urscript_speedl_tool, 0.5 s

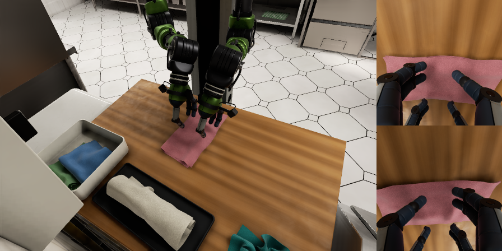R -48 559 568, 11 99 -1, 50 -4 87, 44, tips 0 -31 146, 12 30 147, -12 30 147. L 29 558 516, -4 100 8, -60 4 -80, 44, tips 0 31 146, 12 -30 147, -12 -30 147. Base. Camera 600, -5 72 69, 100 7 0

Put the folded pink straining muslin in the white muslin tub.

speedl(in_tool([0.002, 0.000, 0.013, 0.00, 0.00, 0.00]), a=5) # right
rq_move(166) # right
set_thumb([0.000, 0.000, 0.000]) # right
set_index([0.000, 0.000, 0.000]) # right
set_middle([0.000, 0.000, 0.000]) # right
speedl(in_tool([0.000, 0.000, 0.014, 0.00, 0.00, 0.00]), a=5) # left
rq_move(166) # left
set_thumb([0.000, 0.000, 0.000]) # left
set_index([0.000, 0.000, 0.000]) # left
set_middle([0.000, 0.000, 0.000]) # left
set_base([0.000, 0.000, 0.000])
